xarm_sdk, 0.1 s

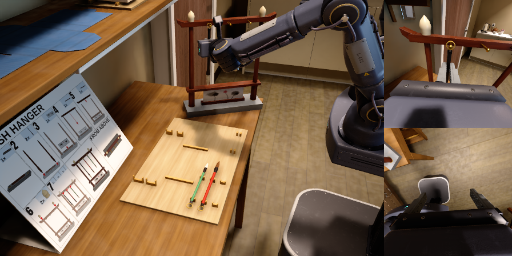R 369 -249 1039, 0 0 -100, 0 -100 0, 110. L 601 177 1089, 61 -77 -17, -78 -62 0, 7. Base. Camera 142 1186 1498, 38 -73 -57, -89 -46 -1
right.set_servo_cartesian([369.0, -248.6, 1039.2, -180.0, 0.1, 0.0])
right.set_gripper_position(850)
left.set_servo_cartesian([600.7, 176.6, 1089.1, -179.8, -80.1, -51.7])
left.set_gripper_position(58)
base.move(0.0, 0.0, 0.0)

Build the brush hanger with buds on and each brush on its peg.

right.set_servo_cartesian([368.9, -248.8, 1039.2, -180.0, 0.1, 0.0])
left.set_servo_cartesian([606.4, 170.0, 1086.2, -179.7, -80.1, -51.7])
left.set_gripper_position(0)
